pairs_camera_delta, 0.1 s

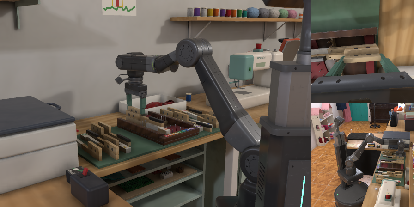R -88 27 1491, 0 97 24, -66 -18 73, 89. Base. Camera 469, 0 -97 -24

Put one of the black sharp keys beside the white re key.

position x=+0 y=+5 z=+1 rotation rx=-0.1 ry=+0.0 rz=-0.1 grip=-13 | base forward=+0 left=+0 turn_left=+0.0
